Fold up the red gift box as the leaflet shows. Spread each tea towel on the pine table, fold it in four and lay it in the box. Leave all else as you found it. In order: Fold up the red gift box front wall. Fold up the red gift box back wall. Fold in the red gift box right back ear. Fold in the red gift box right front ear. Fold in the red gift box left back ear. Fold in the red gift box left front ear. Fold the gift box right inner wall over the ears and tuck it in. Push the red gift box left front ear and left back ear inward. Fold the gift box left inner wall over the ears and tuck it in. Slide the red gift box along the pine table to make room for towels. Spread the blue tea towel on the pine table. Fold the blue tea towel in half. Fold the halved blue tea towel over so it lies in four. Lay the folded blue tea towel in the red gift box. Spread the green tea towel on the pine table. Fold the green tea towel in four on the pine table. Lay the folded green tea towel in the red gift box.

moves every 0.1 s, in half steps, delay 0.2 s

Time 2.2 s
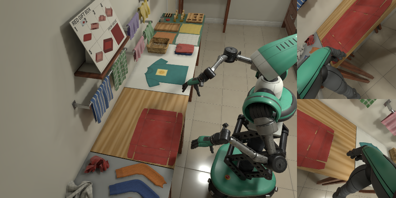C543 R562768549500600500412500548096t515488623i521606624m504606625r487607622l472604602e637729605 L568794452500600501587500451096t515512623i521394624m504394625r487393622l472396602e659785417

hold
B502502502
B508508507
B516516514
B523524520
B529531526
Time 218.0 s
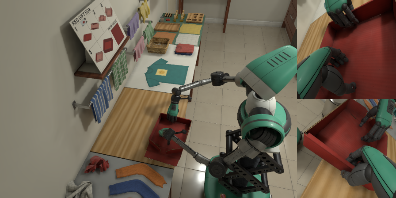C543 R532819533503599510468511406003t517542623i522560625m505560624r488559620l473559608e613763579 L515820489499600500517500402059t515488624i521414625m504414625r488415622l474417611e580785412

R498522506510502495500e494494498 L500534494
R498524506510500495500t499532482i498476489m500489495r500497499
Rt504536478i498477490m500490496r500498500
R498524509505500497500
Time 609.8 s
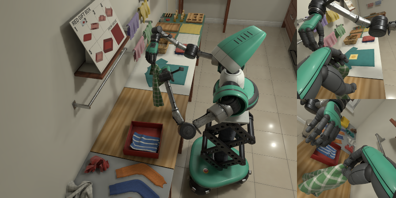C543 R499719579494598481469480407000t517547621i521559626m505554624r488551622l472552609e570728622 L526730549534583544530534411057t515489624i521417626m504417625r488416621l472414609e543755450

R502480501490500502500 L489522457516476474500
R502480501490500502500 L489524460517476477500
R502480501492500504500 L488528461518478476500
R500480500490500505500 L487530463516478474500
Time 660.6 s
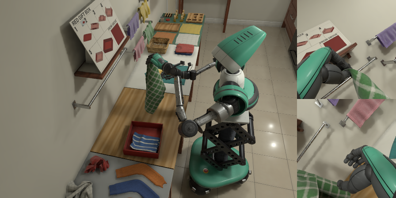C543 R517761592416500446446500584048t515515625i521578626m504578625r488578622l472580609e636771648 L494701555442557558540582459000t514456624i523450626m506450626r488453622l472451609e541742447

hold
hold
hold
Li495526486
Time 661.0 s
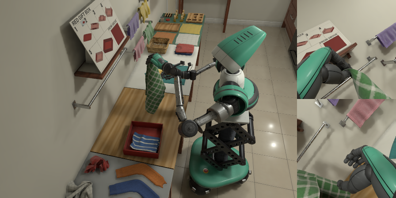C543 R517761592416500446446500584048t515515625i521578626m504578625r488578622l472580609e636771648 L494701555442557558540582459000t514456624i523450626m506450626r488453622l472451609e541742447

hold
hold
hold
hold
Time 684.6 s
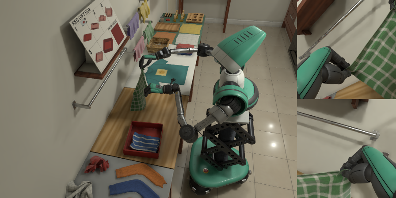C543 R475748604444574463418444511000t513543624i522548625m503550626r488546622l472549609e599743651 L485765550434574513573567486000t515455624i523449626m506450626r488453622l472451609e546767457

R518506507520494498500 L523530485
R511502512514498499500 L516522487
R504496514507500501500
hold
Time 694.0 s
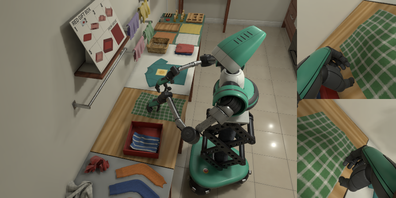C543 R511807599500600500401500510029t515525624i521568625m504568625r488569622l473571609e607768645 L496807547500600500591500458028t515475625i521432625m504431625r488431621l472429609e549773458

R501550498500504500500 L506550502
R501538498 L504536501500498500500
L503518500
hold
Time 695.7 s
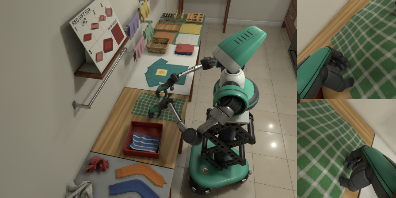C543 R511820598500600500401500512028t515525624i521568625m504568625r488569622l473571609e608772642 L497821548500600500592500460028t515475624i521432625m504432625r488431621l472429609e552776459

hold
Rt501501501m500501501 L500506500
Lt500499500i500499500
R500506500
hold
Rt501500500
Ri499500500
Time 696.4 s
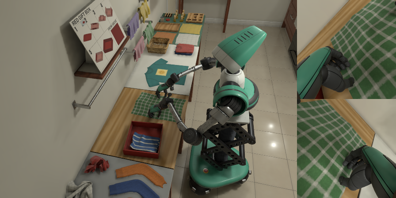C543 R511820598500600500401500512028t515526625i521568625m504568625r488569622l473571609e608772642 L497821548500600500592500460028t515475624i521431625m504432625r488431621l472429609e552776459

hold
Lt501499500
Rt501502499m501500500r500499500 Ll500501500
Rt500506500i500496500m500495500r500494500l500495500 Lt500495500i500504500m500505500r500504500l500505500
L498508499
Ri500495500m500495500r500494500 Lt500495500i500504500m500505500r500504500l500505500
Rt500506500i500495500m500495500r500494500l500496500 Lt500494500i500505500m500505500r500504500l500505500
Rt501506499i500495500m500495500r500494500l500496500 L498506499m500505500r500504500l500505500
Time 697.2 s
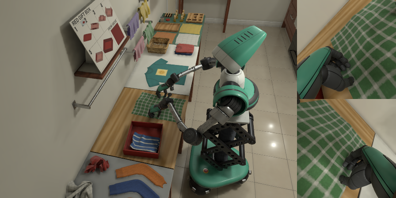C543 R511820598500600500401500512020t514529625i521564625m504563625r488563622l473566609e608772642 L497821548500600500592500460022t515472625i521435625m504436625r488435621l472434609e552776459

Rt501507499i500495500m500495500r500494500l500496500 Lt501494500i500505500m500505500r500504500l500505500
Rt501507500i500495500m500495500r500494500l500496500 Lt501494500i500505500m500505500r500504500l500505500
Rt500505500i500495500m500495500r500494500l500496500 L498508499t501494500i500505500m500505500r500504500l500505500
Rt500505500i500495500m500495500r500494500l500496500 Lt500493499i500505500m500505500r500505500l500505500
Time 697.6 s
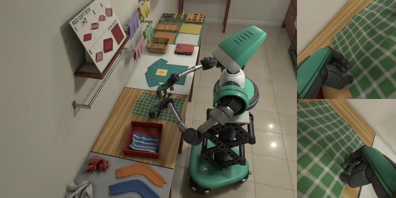C543 R511820598500600500401500512008t515535624i521559625m504558625r488556622l473562609e608772642 L497820548500600500592500460011t515468625i521441625m504442625r488440621l472440609e552776459

Rt500506500i500495500m500495500r500494499l500496500 Lt500493499i500505500m500505500r500505500l500505500
Rt500506500i500494500m500495500r500495499l500496500 Lt500493499i500505500m500505500r500505500l500505500
Ri500494500m500495500l500496500 L498506499i500506500m500505500r500505500l500505500
R500508503t500502499i500492498m500495500l500495500 Lt500497500i500506499m500506500r500505500l500505500
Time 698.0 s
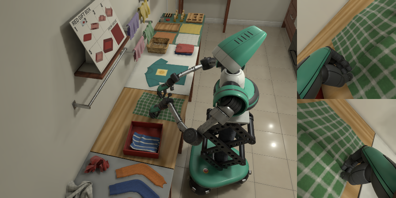C543 R511820598500600499401500512000t515538626i521554626m504552626r487548621l472556609e608772642 L497820548500600500592500460000t515462625i521447626m504448626r487446621l472447609e552776459

Rt501515495i499491497m500496498l500494500 L498508499m500503499r500505500
Rt503532486i498483493m501492495 Lt502479492i499511496m500506497r500505500
R502506501t506546474i497476487m501489492 Lt505462481i498519491m501510494r500503500
Rt507547471i499474486m501488492 Lt507453472i497525487m501513492
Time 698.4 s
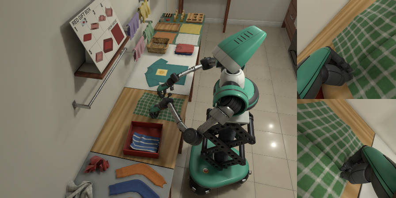C543 R511820598500600499401500512000t514539625i520552626m504550626r487547621l472550609e608772642 L497820548500600500592500460000t514463625i521449626m504450626r487452622l472451609e552776459

Rt508546472
R499508502
Rm499487493
hold
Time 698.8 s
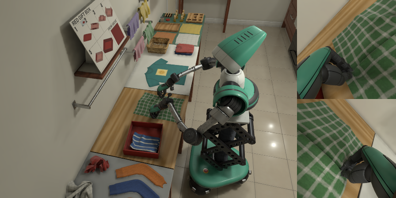C543 R511820598500600500401500512000t515542625i521552626m506551625r487547621l472549609e608772642 L497820548500600500592500460000t515461625i522449626m506451626r487453622l472451609e552776459

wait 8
L498510499
R500506503
hold
hold
R497490503 L498492499
R496474502 L498474499
R493460502 L494460500
R497458500 L497456500
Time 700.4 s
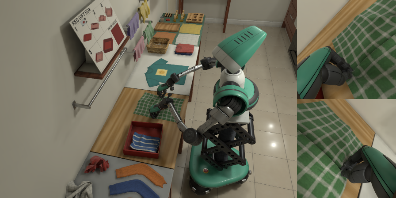C543 R511819599500600500401500513000t515542625i521552626m505551626r487547621l472549609e608771643 L497819548500600500592500460000t515460625i522449626m506450626r487453622l472451609e551776459

R499458502503500500500 L499456502
R497462500 L497460500500498500500
R497476500 L499476502
L500490500
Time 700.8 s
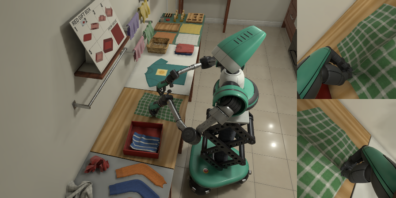C543 R510810599500600501401500513000t515542625i521552626m505551626r487547621l472549609e606769643 L496810548500600500592500461000t515460625i522449626m506450626r487453622l472451609e549773459

R500498500
hold
hold
hold
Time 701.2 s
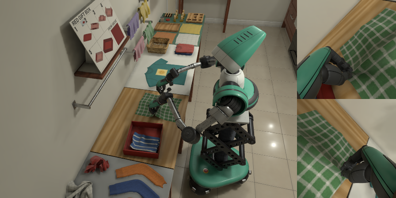C543 R510808599500600501401500512000t515542625i521552626m505551626r487547621l472549609e605768643 L496808548500600500592500461000t515460625i522449626m506450626r487453622l472451609e549773459

R499488502 L497490500
R499476502 L497476500
R496462502 L496462502
R493456502 L493454502
R487448502 L489450504
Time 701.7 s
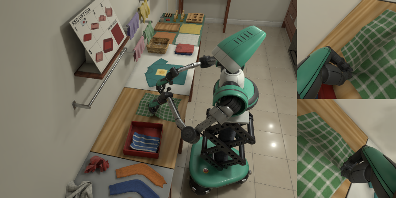C543 R509805599500600501401500513000t515542625i521552626m505551626r487547621l472549609e604767644 L496805548500600500592500461000t515460625i522449626m506450626r487453622l472451609e548772460

R486446504 L486446504
R483444504 L486444504e481474510
R485446503 L483444504
R483444504 L482444506
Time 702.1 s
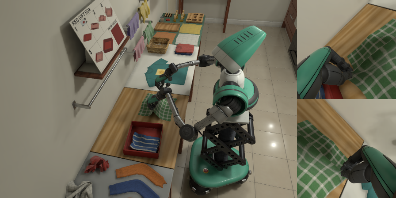C543 R507794600500600501401500512000t515542625i521552626m505551626r487547621l472549609e600764643 L493794549500600500592500461000t515460625i522449626m506450626r487453622l472451609e544768462

R479444506e474474499 L482446506
R476446506 L476446506
R474450507 L474450507
R471454510 L469452508
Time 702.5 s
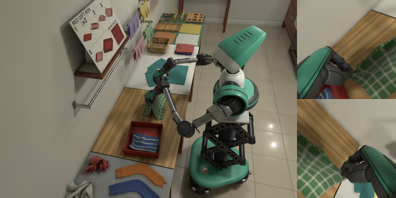C543 R503782601500600501401500512000t515542625i521552626m505551626r487547621l472549609e595759642 L489783550500600500592500461000t515460625i522449626m506450626r487453622l472451609e541763466

R468456510 L468458510
R465464510 L467464509
R467472509 L468472510
R472480508 L474480507
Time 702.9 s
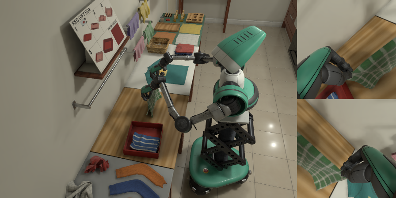C543 R497773602501600501401501512000t515542625i521552626m505551626r487547621l472549609e589755640 L483773552500600500592500461000t515460625i522449626m506450626r487453622l472451609e537758471

R479484506 L479484506
R489492504
L497496500
R502498501
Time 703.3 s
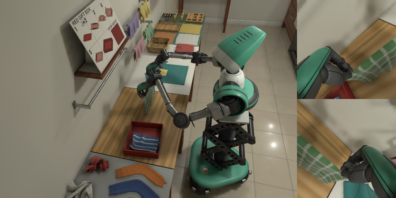C543 R491769604501600501401501512000t515542625i521552626m505551626r487547621l472549609e585753637 L477769553500600499592500461000t515460625i522449626m506450626r487453622l472451609e536755474

hold
hold
hold
hold
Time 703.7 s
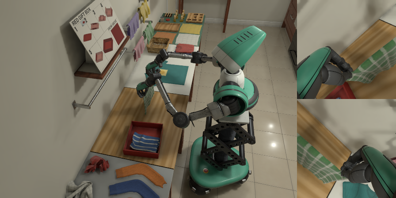C543 R491769604500600501401500512000t515542625i521552626m505551626r487547621l472549609e585753638 L477769553500600500592500461000t515460625i522449626m506450626r487453622l472451609e536755474

hold
hold
hold
hold
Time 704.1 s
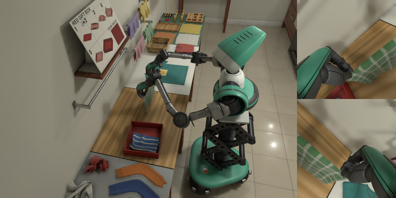C543 R491769604500600501401500512000t515542625i521552626m505551626r487547621l472549609e585753638 L477769553500600500592500461000t515460625i522449626m506450626r487453622l472451609e536755474

hold
hold
hold
hold
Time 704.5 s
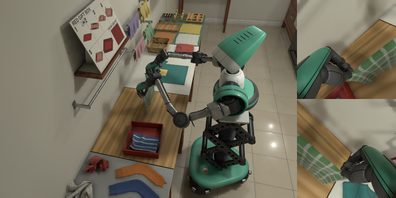C543 R491769604500600501401500512000t515542625i521552626m505551626r487547621l472549609e585753638 L477769553500600500592500461000t515460625i522449626m506450626r487453622l472451609e536755474

hold
hold
hold
hold
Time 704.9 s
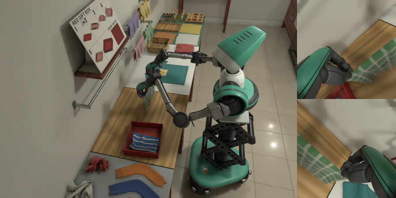C543 R491769604500600501401500512000t515542625i521552626m505551626r487547621l472549609e585753638 L477769553500600500592500461000t515460625i522449626m506450626r487453622l472451609e536755474

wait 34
R504508498 L504508498
R511518496 L511518496
R521526494500500503500 L521526494502500501500
R528530492500500506500 L528528492502500504500
R533532491502500507500 L532532490502500507500
R537534490504500508500 L535534490502500510500e517522462
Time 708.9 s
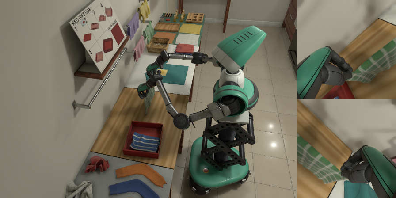C543 R494773603499600501401499512000t515542625i521552626m505551626r487547621l472549609e589756640 L480773552499600500592501461000t515460625i522449626m506450626r487453622l472451609e538759471

R535538490504500511500 L535538490504500511500
R531542492502500513500 L532542490502500513500
R529544490502500513500 L529544490502500513500
R529544490504500514500 L528542492504500514500
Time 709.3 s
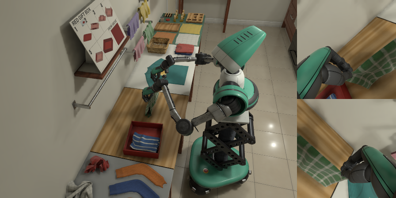C543 R500781601491600503401491512000t515542625i521552626m505551626r487547621l472549609e598761644 L487781551492600502592509461000t515460625i522449626m506450626r487453622l472451609e542764463

R531544492504500514500 L529542493504500514500
R533542491504500514500 L532542490504500514500
R535540490504500514500e544508513 L535540490504500514500
R536538488504500514500 L535540490504500514500
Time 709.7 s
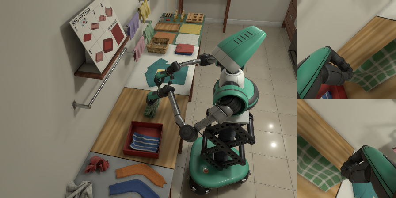C543 R506790600482598506403481512000t515542625i521552626m505551626r487547621l472549609e607765646 L493790549482598505590519462000t515460625i522449626m506451626r487453622l472451609e548770456

R535538490504500514500 L535538490504500514500
R537540490504498514500 L536540488504500514500
R537538490504498514500 L536538488503500515500
R537536490504500514500 L537538490503500515500
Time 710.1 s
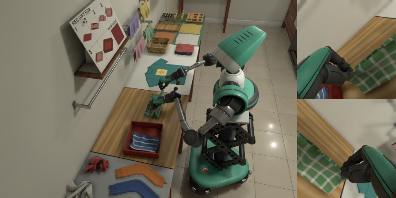C543 R513798598471595508405471512000t515542625i521552626m505551626r487547621l472549609e616767648 L500798547472596508588529462000t515460625i522449626m506451625r487453622l472451609e554774450

R537536490504500514500 L537536490504500514500
R539536488504500514500 L540536489504500514500e528512476
R540534489506500515500 L540534489503500515500
R542534488504500517500 L542532488503500515500
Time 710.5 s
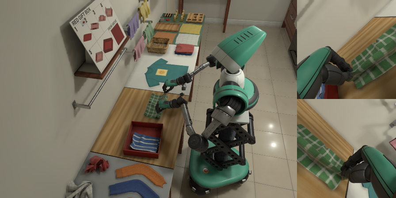C543 R521806596462592511409461510000t515542625i521552626m505551626r487547621l472549609e625770649 L507806545462592510584539463000t515460625i522449626m506451625r487453622l472451609e561777446

R542530488504500517500 L543532486504500517500
R543530486506500515500 L542532488504500517500
R539526488504500514500 L540528489504500514500
R535522490502500513500 L535522490504500511500
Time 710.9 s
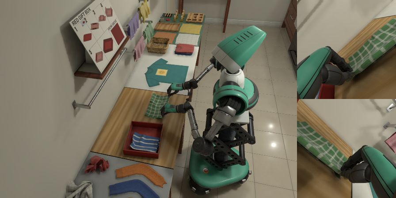C543 R529812594451586514414450509000t515542625i521552626m505551626r487547621l472549609e633772648 L516813543451586513579550465000t515460625i522449626m506451625r487453622l472451609e568781442

R528516492502500510500 L528516492502502510500
R519512495502500507500 L519512495502500507500
R510506498 L511508496502500504500
R503502500502500501500 L503502500
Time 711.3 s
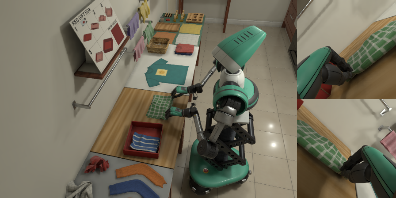C543 R536816592444582515418443508000t515542625i521552626m505551626r487547621l472549609e638773647 L522817541444582515574557465000t515460625i522449626m506451625r487453622l472451609e572782440

R500500500
hold
hold
hold
hold
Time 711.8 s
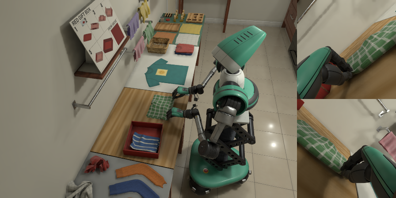C543 R537817592443581516419442507000t515542625i521552626m505551626r487547621l472549609e638773647 L523817541444581515574558466000t515460625i522449626m506451625r487453622l472451609e573782440

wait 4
R508500496498500499500 L508500496498500499500
R515500494498500496500 L515500494498500496500
R521498494500500494500e502490507 L521500494498500496500e498496496
R521498494500500494500 L519498495498500496500
R518498494498500496500 L519498495498500496500
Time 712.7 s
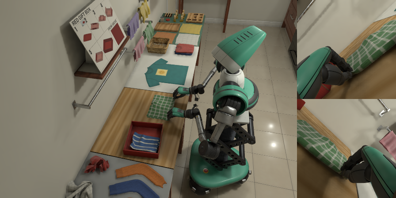C543 R539817591445582515418444508000t515542625i521552626m505551626r487547621l472549609e639772648 L526818540445582515575556465000t515460625i522449626m506451625r487453622l472451609e573782439

R517500496498500496500 L518500494498500496500
R513500498 L511500496500500497500
hold
hold
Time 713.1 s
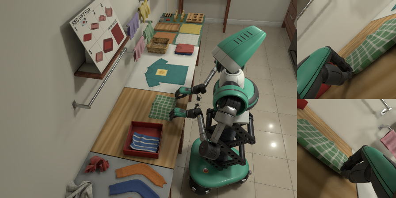C543 R543817590448584515416446508000t515542625i521552626m505551626r487547621l472549609e640771648 L529817539447584514577554465000t515460625i522449626m506451625r487453622l472451609e574782438

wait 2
Lt507456473
Rt505534481i498481491m499492495r500504501l499503501 Lt505465481i497518491m499508495r500496501l499496501
Rt502509494i499501498m499506498r499512501l498513501 Lt502489494i499500498m499493499r500489501l498488501
Rt500486500i500516501m499516500r500524502l499520501 Lt500512500i499485501m498481501r499480501l499481501
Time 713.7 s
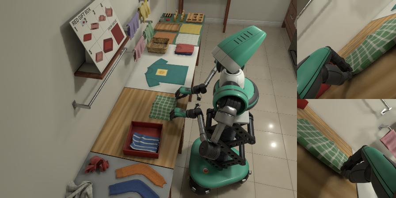C543 R543817590448584515416446508000t515542625i521552626m505551626r487548621l472550609e640771648 L529817539448584514577554465000t515460625i522449626m506450625r487452622l472451609e573782438

Rt501481500i500518500m500514500r500518501 Lt500518500i499481500m499484500r500484500l500481500
Rt501477501i500517499m500516501r501509499l501509499 Lt501522501i499481499m499485500r501492499l501489499
Rt500489500i500507499m500507500r500503498l502506499 Lt500511500i500491499m500494499r501494499l501494499
Rt500497500i500501499r500502499 Lt500502500i500498500l501497499
